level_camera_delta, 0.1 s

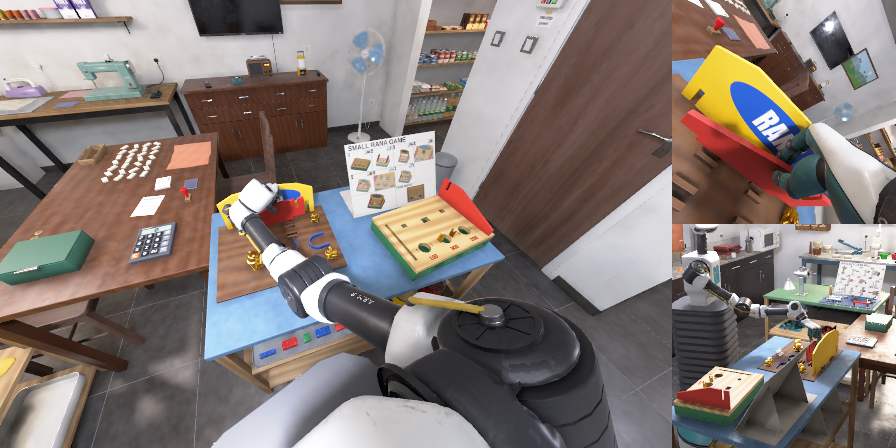R -228 565 619, 18 95 24, -36 -17 92, 4, tips 15 35 124, 24 54 126, 7 55 126, -10 42 57, -22 41 51. Base. Head -34 46. Camera 1489, 1 73 69, 100 -1 0

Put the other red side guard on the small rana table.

R500496499499499500496t502518494i498489496m499492496r500501499l500500500 B500500500 E501500
